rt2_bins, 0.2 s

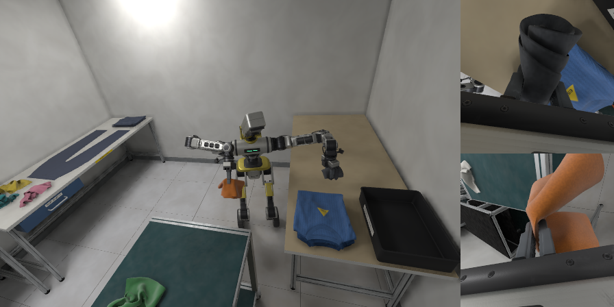R 467 -159 1067, 61 -6 -79, -79 9 -61, 8. L 409 458 1014, 2 6 -100, 97 22 4, 35. Base. Camera 1472 -13 1913, -84 -9 -54, -3 99 -13

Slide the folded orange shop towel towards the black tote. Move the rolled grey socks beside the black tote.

0 128 128 128 128 128 128 242 115 153 122 130 125 146 174 128 128 128
